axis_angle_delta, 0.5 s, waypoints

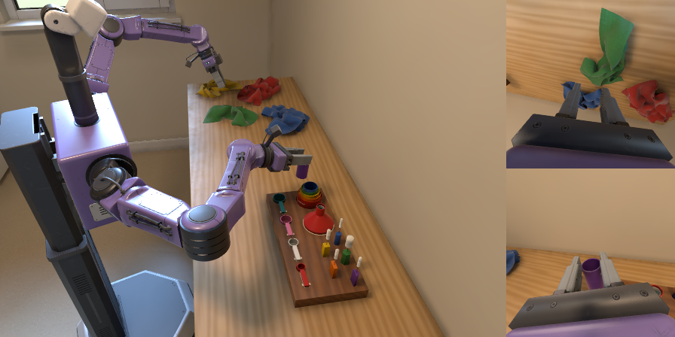R 607 -249 192, 96 -5 -28, -2 -100 9, 35. L 594 373 178, 30 -30 -91, 45 88 -15, 37. Base. Camera 69 -991 844, 35 71 -61, 90 -45 0

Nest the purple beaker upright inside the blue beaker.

right position: 0.6 -3.8 -1.2; rotation: 0.37 -0.78 -0.51 12.3; gripper: 0.0
left position: 0.0 0.0 0.0
base: 0.0 0.0 0.0
